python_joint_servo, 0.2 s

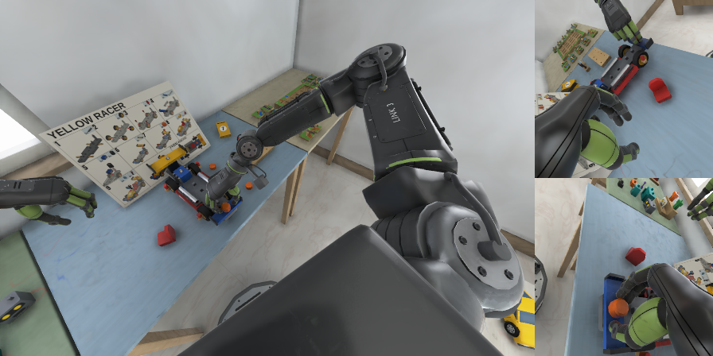R joints 105 40 -129 112 115 -25 -36, 398 -82 86, -1 0 -100, 10 99 0, 33, tips 15 23 124, 24 71 125, 6 71 125, -10 41 65, -21 39 59. L joints 84 54 -81 80 119 -77 -66, 504 251 179, 0 1 -100, -2 100 1, 33, tips 16 -23 124, 24 -70 126, 6 -71 125, -10 -41 66, -21 -39 59. Torso joints 361. Base. Camera 87 -40 583, 53 -33 -78, -53 -85 0
right.servo_j([1.832, 0.705, -2.247, 1.952, 2.010, -0.439, -0.630])
right.gripper.move(0.033)
right.move_thumb(0.015, 0.023, 0.124)
right.move_index(0.024, 0.071, 0.125)
right.move_middle(0.006, 0.071, 0.125)
right.move_ring(-0.010, 0.041, 0.065)
right.move_little(-0.021, 0.039, 0.059)
left.servo_j([1.470, 0.939, -1.422, 1.395, 2.076, -1.341, -1.153])
left.gripper.move(0.033)
left.move_thumb(0.016, -0.023, 0.124)
left.move_index(0.024, -0.070, 0.126)
left.move_middle(0.006, -0.071, 0.125)
left.move_ring(-0.010, -0.041, 0.066)
left.move_little(-0.021, -0.039, 0.059)
torso.move(0.361)
base.move(0.000, 0.000, 0.000)

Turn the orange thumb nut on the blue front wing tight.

right.servo_j([1.690, 0.706, -2.049, 1.822, 2.182, -0.725, -1.075])
right.move_index(0.024, 0.070, 0.125)
right.move_middle(0.006, 0.070, 0.125)
right.move_ring(-0.010, 0.041, 0.066)
right.move_little(-0.021, 0.039, 0.060)
left.servo_j([1.475, 0.939, -1.421, 1.394, 2.077, -1.346, -1.151])
left.gripper.move(0.032)
torso.move(0.358)
